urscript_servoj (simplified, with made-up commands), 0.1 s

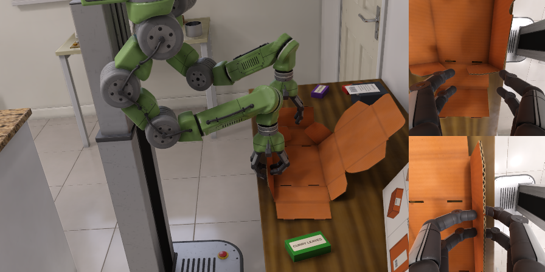R joints -15 -46 65 82 135 126 -27, 346 -128 34, 0 -1 -100, -100 4 0, 7, tips 18 -7 126, 18 16 142, -18 9 129, -18 -8 130. L joints -18 -23 60 79 105 165 121, 407 90 109, -4 1 -100, -100 3 4, 80, tips 19 48 147, 18 -48 146, -18 -48 146, -18 48 146. Torso joints 741. Base. Camera 295 -1319 849, -10 87 -49, 99 6 -11
right: servoj([-0.2626, -0.8056, 1.1347, 1.4327, 2.3620, 2.1921, -0.4702])
right: rq_move(242)
right: set_thumb([0.018, -0.007, 0.126])
right: set_index([0.018, 0.016, 0.142])
right: set_middle([-0.018, 0.009, 0.129])
right: set_ring([-0.018, -0.008, 0.130])
left: servoj([-0.3139, -0.4045, 1.0482, 1.3781, 1.8372, 2.8785, 2.1176])
left: rq_move(93)
left: set_thumb([0.019, 0.048, 0.147])
left: set_index([0.018, -0.048, 0.146])
left: set_middle([-0.018, -0.048, 0.146])
left: set_ring([-0.018, 0.048, 0.146])
set_torso([0.741])
set_base([0.000, 0.000, 0.0000])

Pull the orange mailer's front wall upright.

right: servoj([-0.2683, -0.8067, 1.1372, 1.4324, 2.3606, 2.1949, -0.4750])
right: rq_move(243)
right: set_thumb([0.018, -0.007, 0.125])
right: set_middle([-0.018, -0.004, 0.121])
right: set_ring([-0.018, 0.005, 0.121])
left: servoj([-0.3198, -0.4280, 1.0629, 1.3873, 1.8350, 2.8811, 2.1210])
left: rq_move(94)
left: set_thumb([0.019, 0.048, 0.146])
left: set_index([0.018, -0.048, 0.147])
left: set_middle([-0.018, -0.047, 0.147])
set_base([0.000, 0.000, -0.0001])
